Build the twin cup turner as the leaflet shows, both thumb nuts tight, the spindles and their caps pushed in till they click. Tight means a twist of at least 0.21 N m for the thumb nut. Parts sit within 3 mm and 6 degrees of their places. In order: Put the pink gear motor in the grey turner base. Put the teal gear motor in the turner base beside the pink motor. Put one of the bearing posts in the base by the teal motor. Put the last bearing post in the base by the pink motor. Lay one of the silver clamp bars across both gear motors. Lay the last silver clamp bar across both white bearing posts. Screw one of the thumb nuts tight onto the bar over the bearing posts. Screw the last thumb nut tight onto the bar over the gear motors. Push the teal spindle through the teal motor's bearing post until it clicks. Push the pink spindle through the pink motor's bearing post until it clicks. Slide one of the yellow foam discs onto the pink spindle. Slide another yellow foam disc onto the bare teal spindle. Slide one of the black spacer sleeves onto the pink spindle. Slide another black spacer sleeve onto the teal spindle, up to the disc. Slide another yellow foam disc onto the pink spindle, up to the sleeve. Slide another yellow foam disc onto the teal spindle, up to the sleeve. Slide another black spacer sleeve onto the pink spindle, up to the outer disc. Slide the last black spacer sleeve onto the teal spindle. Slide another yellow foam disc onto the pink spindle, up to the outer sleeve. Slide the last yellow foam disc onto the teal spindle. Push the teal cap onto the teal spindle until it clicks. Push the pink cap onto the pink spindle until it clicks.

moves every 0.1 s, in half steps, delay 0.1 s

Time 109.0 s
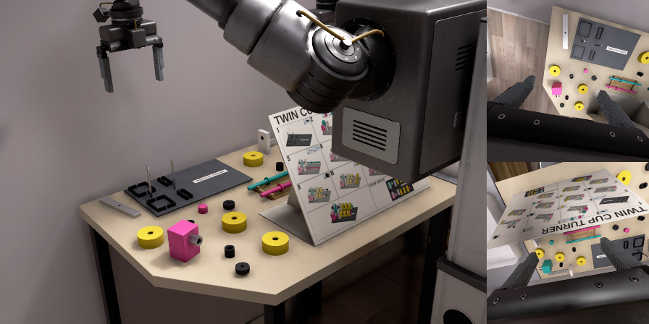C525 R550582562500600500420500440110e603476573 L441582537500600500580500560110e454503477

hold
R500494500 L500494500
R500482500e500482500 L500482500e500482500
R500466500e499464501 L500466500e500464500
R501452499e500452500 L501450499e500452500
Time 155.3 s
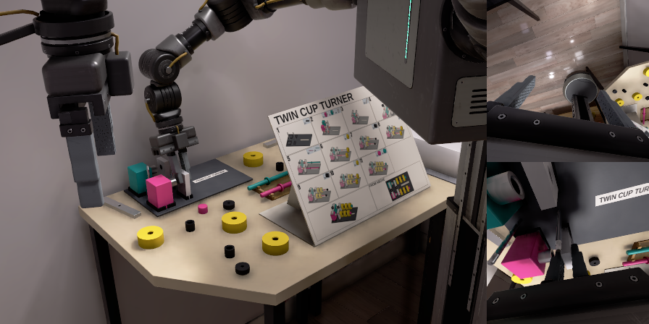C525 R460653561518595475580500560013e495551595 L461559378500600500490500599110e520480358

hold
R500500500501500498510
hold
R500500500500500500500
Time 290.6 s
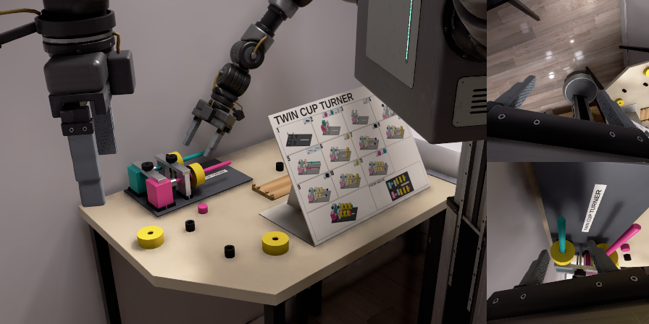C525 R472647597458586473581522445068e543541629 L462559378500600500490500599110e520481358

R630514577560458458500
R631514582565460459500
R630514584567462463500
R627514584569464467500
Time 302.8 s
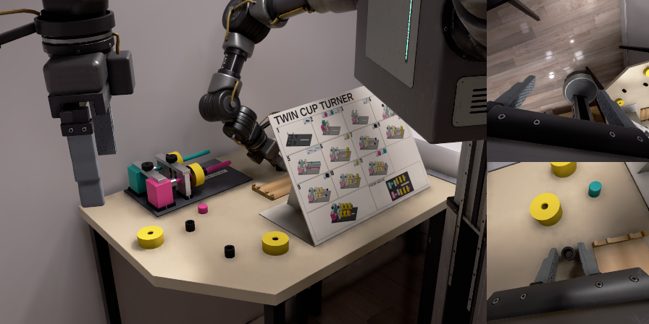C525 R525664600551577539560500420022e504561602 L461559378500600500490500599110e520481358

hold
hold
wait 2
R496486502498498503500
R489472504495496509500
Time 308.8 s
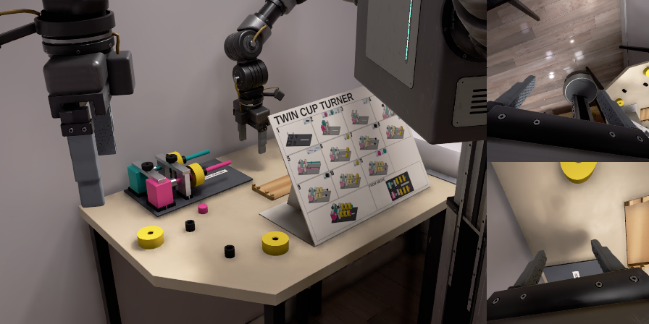C525 R511651610513597520555510417080e535542627 L462559378500600500490500599110e520481358

R634508544527528427500
R626508537523528429500
R600512528517524442500
R566516516514518460500
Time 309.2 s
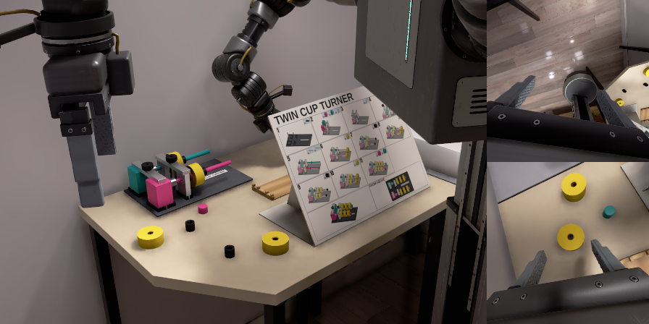C525 R535653618558577527541501409080e522550619 L461559378500600500490500599110e520481358

R534514509
R513506503503504492500
hold
hold
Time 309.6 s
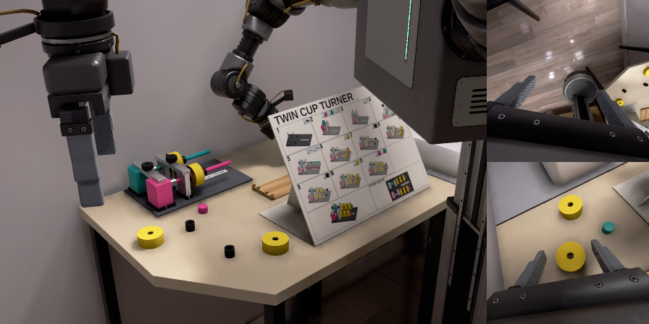C525 R539655619565571527537500407080e519554616 L461559378500600500490500599110e520481358

hold
R500514500
R502526501
R503536500
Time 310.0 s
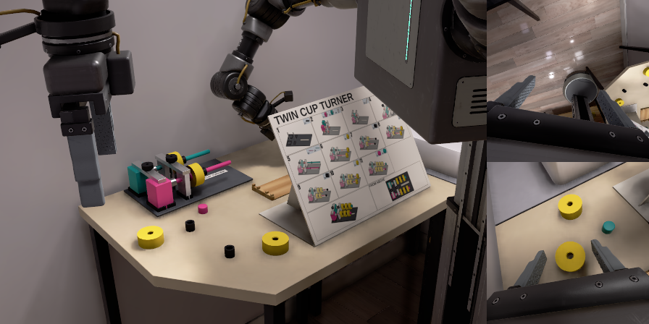C525 R539657619566571527537500407080e519556615 L461559378500600500490500599110e520481358

R500534500
R500532500
R500526500
hold
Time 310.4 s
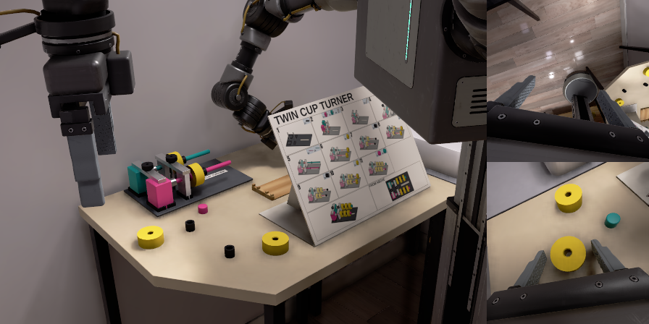C525 R540663619566570527537500407080e517561613 L461559378500600500490500599110e520481358

hold
R500500500
hold
hold
R500500500500500500468
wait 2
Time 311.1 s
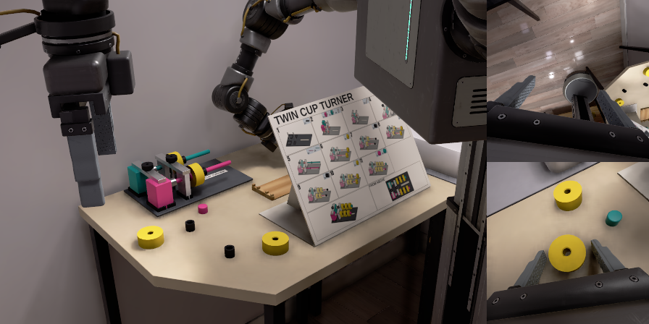C525 R539664619566571527537500407080e517561613 L461559378500600500490500599110e520481358

hold
hold
hold
hold
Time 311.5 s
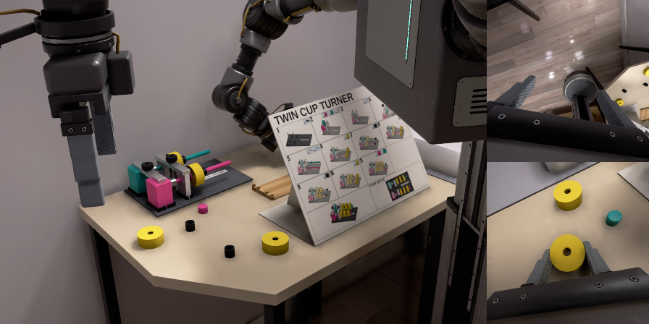C525 R539664619566571527537500407051e517561613 L461559378500600500490500599110e520481358

hold
hold
R497486498498498503496
R489472494495498509500
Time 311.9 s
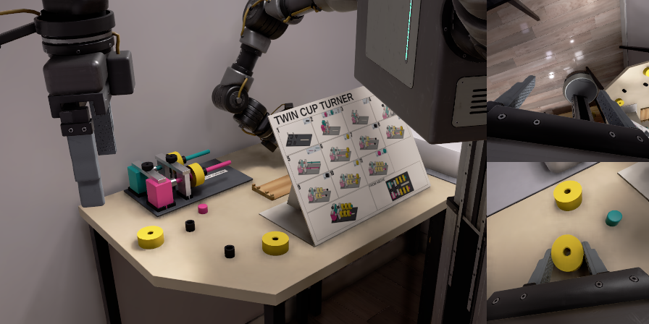C525 R539663619565571527538500407049e517560613 L461559378500600500490500599110e520481358

R469470481488496529500
R450478466479492547506
R433484455471490563506
R425490449466488570506
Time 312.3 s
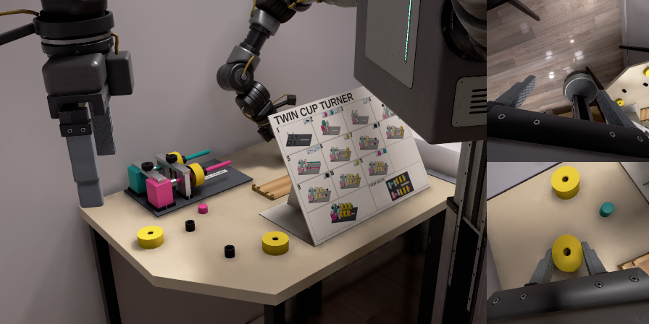C525 R530659613541589519543500410046e530548623 L461559378500600500490500599110e520481358

R421490446462488572506
R419490444460488570506
R416488445460488570506
R416484445459488569506
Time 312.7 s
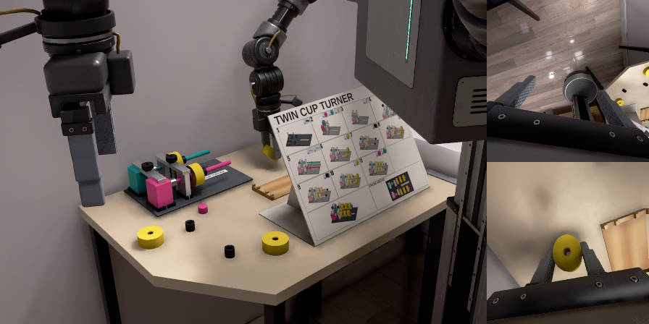C525 R514657602494600495550499414043e549539631 L462559378500600500490500599110e520481358

R419482444456488569506
R421480446456488569506
R427484450460488560506
R436490455466490550506
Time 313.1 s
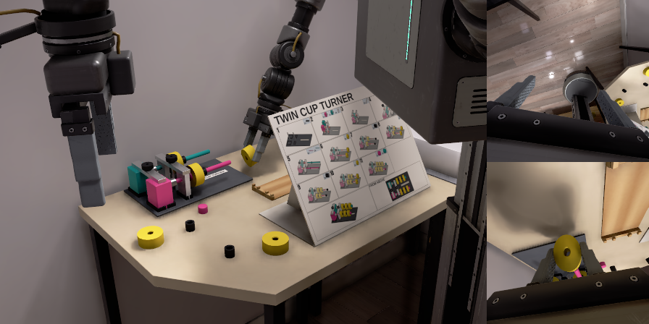C525 R498653591454582466558499418041e553540632 L462559378500600500490500599110e520481358

R455498467480494532500
R474504477490498515506
R490504490
R498502496499500502506
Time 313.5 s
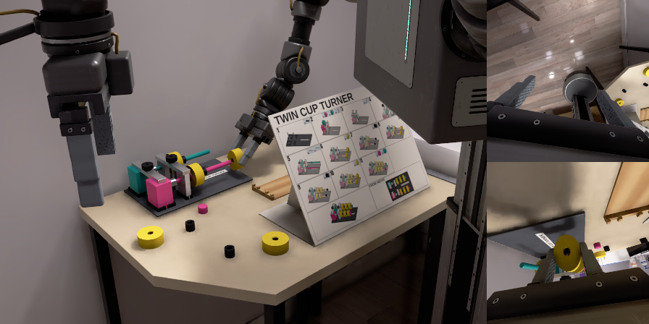C525 R492653586444571457560499420040e549545630 L461559378500600500490500599110e520481358

hold
hold
R500500500500500500506
R497500498
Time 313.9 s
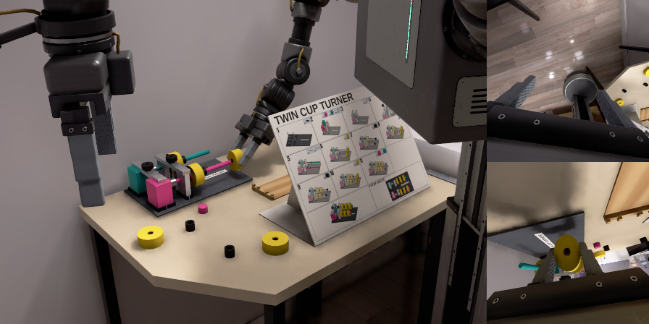C525 R492653586443570457560500420040e549545630 L461559378500600500490500599110e520481358

R493500492
R490500490
R490500490500500500506
R491500493
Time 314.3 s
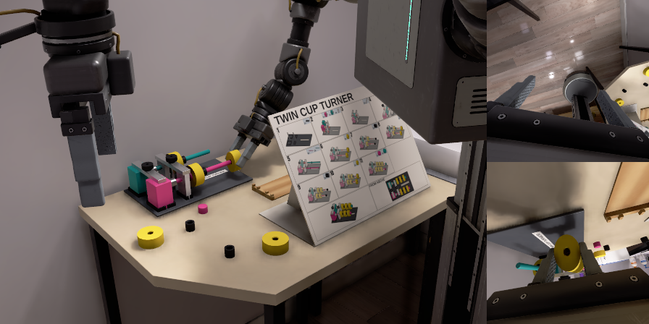C525 R490653585443571458560500420039e548546630 L461559378500600500490500599110e520481358

R489500491
R486500489
R484498485500498500500 L500502497
R482498484
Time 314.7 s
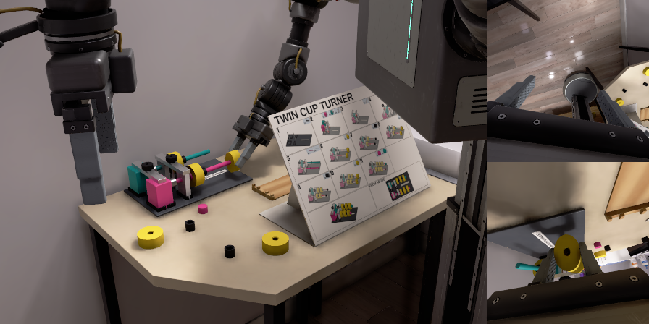C525 R490653585444571458560500420041e548546630 L462559379500600500490500599110e520481358

R483498486499498502506
R484498485498498503506
R484500485498500503506 L497502495
R484500485499500502506
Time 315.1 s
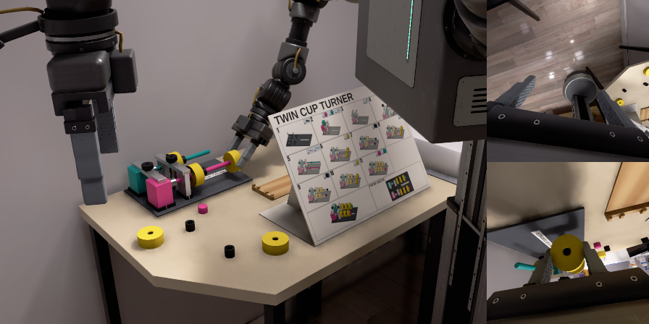C525 R489653584444571457560500420051e547546630 L462559378500600500490500599110e520481358

R492502491500500500506
R501500498500500500506 L500500500
L502498504
R505500504500500500506
